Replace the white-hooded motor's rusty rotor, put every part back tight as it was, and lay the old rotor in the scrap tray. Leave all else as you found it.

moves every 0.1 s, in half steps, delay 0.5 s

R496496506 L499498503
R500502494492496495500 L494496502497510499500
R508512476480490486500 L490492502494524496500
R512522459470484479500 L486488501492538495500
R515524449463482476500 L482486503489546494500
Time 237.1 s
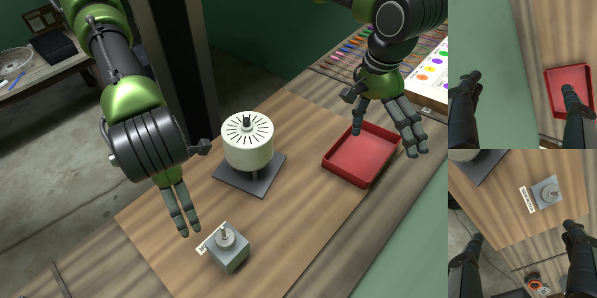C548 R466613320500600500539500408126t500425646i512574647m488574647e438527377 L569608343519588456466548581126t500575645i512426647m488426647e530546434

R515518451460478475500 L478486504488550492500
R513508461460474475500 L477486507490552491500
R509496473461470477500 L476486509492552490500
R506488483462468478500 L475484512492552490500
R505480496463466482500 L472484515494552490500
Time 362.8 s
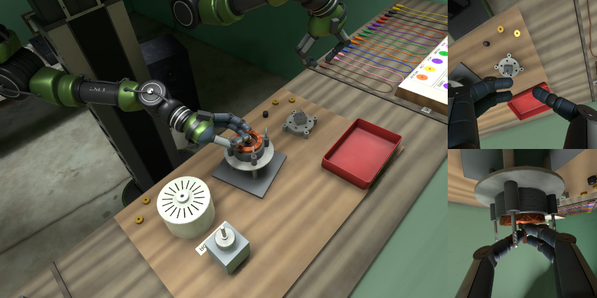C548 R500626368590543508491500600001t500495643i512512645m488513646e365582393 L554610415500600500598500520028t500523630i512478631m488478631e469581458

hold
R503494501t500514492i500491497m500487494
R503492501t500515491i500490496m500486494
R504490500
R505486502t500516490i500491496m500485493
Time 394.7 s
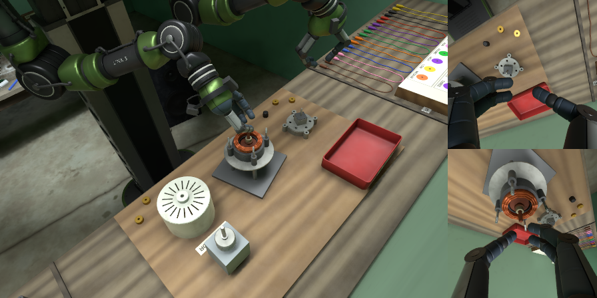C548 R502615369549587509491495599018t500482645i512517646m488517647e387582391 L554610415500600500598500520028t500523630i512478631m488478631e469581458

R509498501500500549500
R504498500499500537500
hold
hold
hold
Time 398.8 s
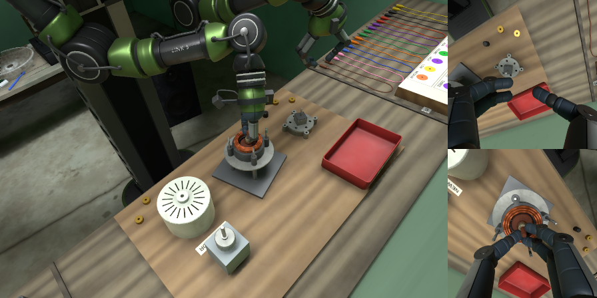C548 R504625368495600508493492599000t500492646i512512647m488504647e419572388 L554610415500600500598500520028t500523630i512478631m488478631e469581459

Rt500516491i500482491m500489494
hold
hold
R498490501
R498486501i500482491m500490495
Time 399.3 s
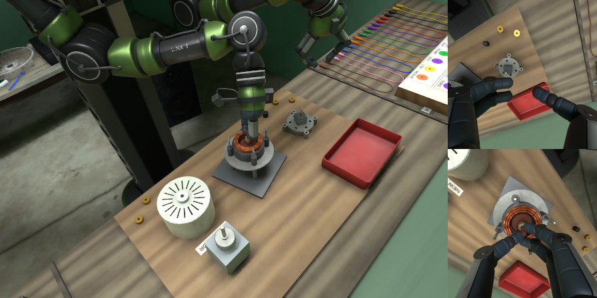C548 R504624368495600508493492599000t500495644i512510647m488500644e419572389 L554610415500600500598500520028t500523630i512478631m488478631e469581459

R498484501
R498482501
hold
hold
R497486499
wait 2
R496498500501500502500i500485493
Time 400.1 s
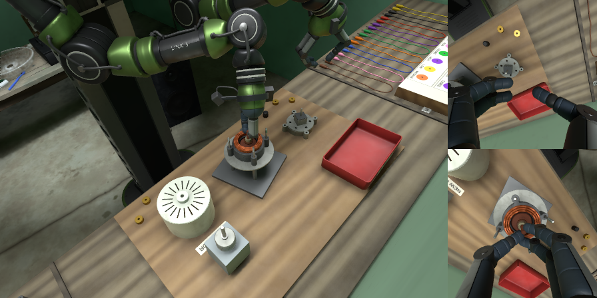C548 R504622368495600508493492599000t500495644i512510647m488500644e419572389 L554610415500600500598500520028t500523630i512478631m488478631e469581459

Rt500514492
hold
R496506500i500487494
Rt500507495i500493496m500496497
Rt500494501i500503500m500508501
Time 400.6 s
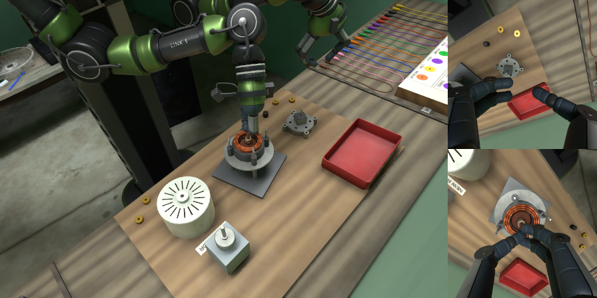C548 R504620369495600508493492599000t500497643i512506645m488500644e419571389 L554610416500600500598500521028t500523630i512478631m488478631e469581459

Rt500485503i500511501m500516502
Rt500485503i500513502m500516502
Ri500512502
Rt500495501i500505501
Ri500501500
hold
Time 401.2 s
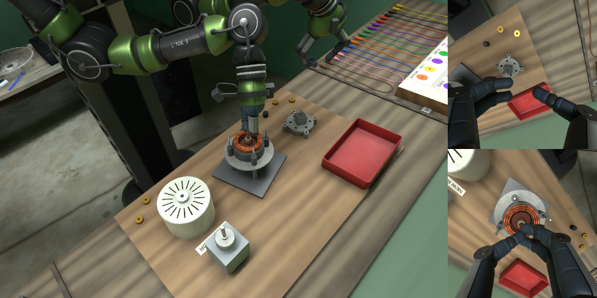C548 R504620369495600508493492599000t500496642i512506645m488502644e420571388 L554610415500600500598500520028t500523630i512478631m488478631e469581459

Ri500499500
hold
hold
R497500497
R496502495
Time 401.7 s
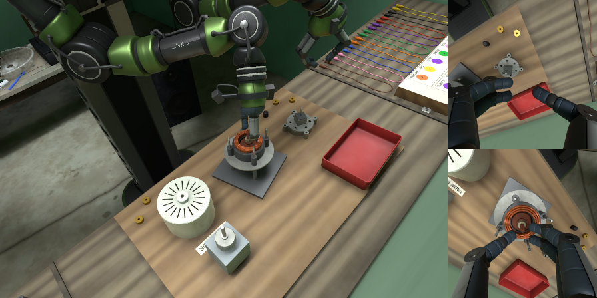C548 R504621368494600508493492599020t500481645i512519647m488518646e420571388 L554610415500600500598500520028t500523630i512478631m488478631e469581459

R496510495
R496516495
R497520497
R497522499
R497516499
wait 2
